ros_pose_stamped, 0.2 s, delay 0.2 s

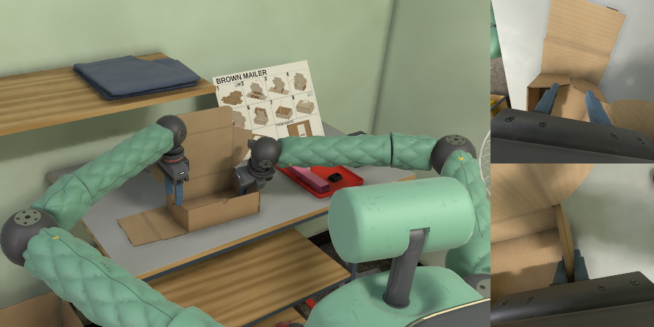R 895 -88 36, 48 7 -87, 14 -99 0, 9. L 860 147 82, 3 -5 -100, 99 16 2, 51. Base. Camera -507 529 972, 80 -35 -48, -37 -93 5
right_pose: {position: {x: 0.8947, y: -0.0882, z: 0.0356}, orientation: {x: -0.966, y: -0.069, z: -0.250, w: 0.017}}
right_gripper: {position: 0.0085}
left_pose: {position: {x: 0.8602, y: 0.1470, z: 0.0823}, orientation: {x: 0.647, y: 0.762, z: -0.010, w: 0.027}}
left_gripper: {position: 0.0513}
base: {forward: 0.0000, left: 0.0000, turn_left: 0.000}

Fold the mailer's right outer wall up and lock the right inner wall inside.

right_pose: {position: {x: 0.8963, y: -0.0893, z: 0.0246}, orientation: {x: -0.965, y: -0.071, z: -0.253, w: 0.009}}
right_gripper: {position: 0.0052}
left_pose: {position: {x: 0.8598, y: 0.1468, z: 0.0728}, orientation: {x: 0.647, y: 0.762, z: -0.010, w: 0.025}}
left_gripper: {position: 0.0521}
base: {forward: 0.0000, left: 0.0001, turn_left: 0.001}
